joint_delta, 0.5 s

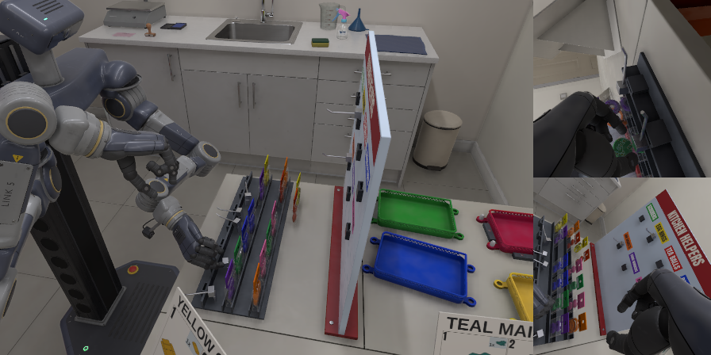R joints 63 95 -30 93 105 -101 -18, 427 -262 390, 29 0 -96, 55 82 17, 15, tips 15 25 125, 15 67 126, 6 43 75, -10 40 66, -21 39 59. L joints -4 51 -80 97 -7 -76 2, 469 -139 62, 78 24 -57, -30 95 -1, 15, tips 15 -25 124, 15 -68 125, 6 -43 74, -10 -40 66, -21 -39 60. Torso joints 450. Base. Camera 705 -726 788, -15 78 -60, 98 18 0

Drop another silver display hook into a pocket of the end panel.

R500500500500500500500499t500500500i500500500m500500500r500500500l500500500 L516481485478481536508501t500499500i500500500m500500500l499500500 B500500500
